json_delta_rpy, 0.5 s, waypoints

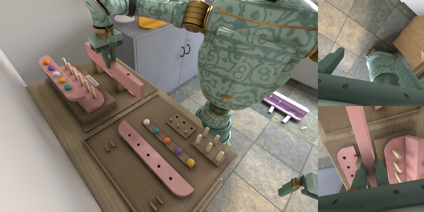R 344 -489 252, 0 1 -100, 93 -37 0, 18. L 498 278 111, 0 0 -100, 0 -100 0, 110. Base. Camera 797 -83 638, -63 -25 -74, -42 91 5

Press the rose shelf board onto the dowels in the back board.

{"right": {"position": {"x": -126.0, "y": -110.0, "z": -21.7}, "rotation": {"roll": -0.3, "pitch": 0.1, "yaw": 0.1}, "grip": 0.00}, "left": {"position": {"x": 0.0, "y": 0.3, "z": -0.1}}}
